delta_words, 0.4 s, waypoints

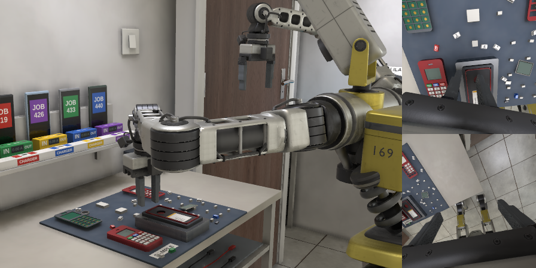R 169 134 1375, 0 100 0, 73 0 68, 110. L -122 392 1072, 1 100 5, 79 -4 61, 29. Base. Camera 466, 0 20 98, 100 -2 0

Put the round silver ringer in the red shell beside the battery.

R right 0 L left 110 down 6 away 39 tipaway 4 cw 26 tipleft 2
